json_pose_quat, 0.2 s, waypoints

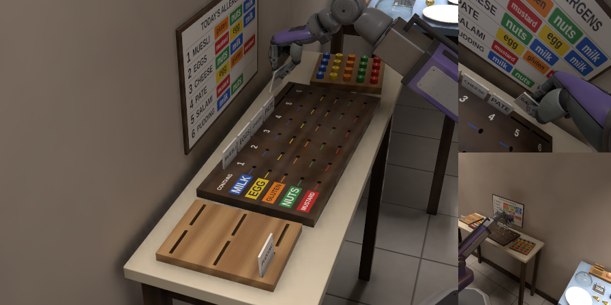R 681 -36 114, 21 4 -98, 98 -3 21, 0, tips 16 39 122, 24 54 121, 7 52 123, -8 28 64, -17 31 56. Base. Camera 278 1260 742, 32 -78 -54, -93 -37 -2
{"arm": {"position": [0.681, -0.036, 0.114], "rotation": [0.060, 0.710, 0.696, 0.091], "gripper": 0.000, "thumb": [0.016, 0.039, 0.122], "index": [0.024, 0.054, 0.121], "middle": [0.007, 0.052, 0.123], "ring": [-0.008, 0.028, 0.064], "little": [-0.017, 0.031, 0.056]}, "base": [0.000, 0.000, 0.000]}

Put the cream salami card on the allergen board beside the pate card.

{"arm": {"position": [0.681, -0.060, 0.081], "rotation": [0.066, 0.710, 0.694, 0.096], "thumb": [0.017, 0.053, 0.116], "index": [0.023, 0.050, 0.120], "middle": [0.005, 0.043, 0.118], "little": [-0.017, 0.031, 0.057]}}
